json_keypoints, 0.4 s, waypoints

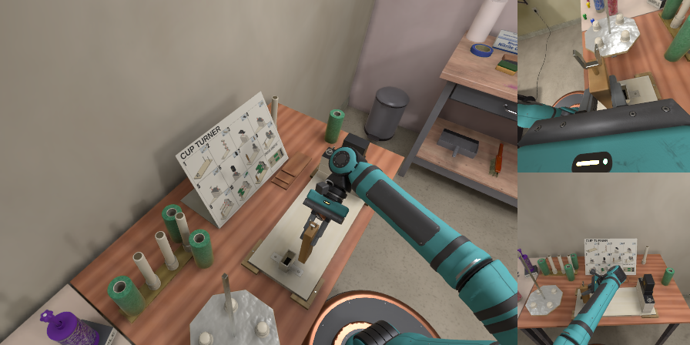R 373 -88 192, 24 78 -59, 96 -29 0, 22. Base. Camera 383 360 948, 19 -63 -76, -95 -31 2
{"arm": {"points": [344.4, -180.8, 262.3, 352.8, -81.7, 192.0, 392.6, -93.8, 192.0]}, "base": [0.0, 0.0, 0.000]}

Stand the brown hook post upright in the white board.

{"arm": {"points": [386.9, -172.6, 257.3, 406.4, -76.1, 188.0, 425.6, -81.9, 188.2]}, "base": [-0.2, 0.2, 0.000]}
